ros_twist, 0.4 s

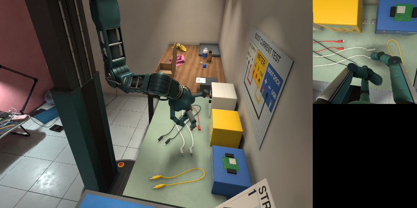R 416 -70 153, 31 11 -95, -37 -90 -23, 37, tips 0 29 107, 22 13 152, -22 13 152. Base. Camera 447 -690 629, -22 81 -54, 97 25 -2

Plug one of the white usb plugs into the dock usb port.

twist: {linear: {x: 0.001, y: 0.000, z: -0.057}, angular: {x: 0.00, y: 0.00, z: 0.00}}
gripper: {position: 0.037}
thumb: {thumb_x: 0.000, thumb_y: 0.000, thumb_z: 0.000}
index: {index_x: 0.000, index_y: 0.000, index_z: 0.000}
middle: {middle_x: 0.000, middle_y: 0.000, middle_z: 0.000}
cmd_vel: {linear: {x: 0.000, y: 0.000}, angular: {z: 0.000}}
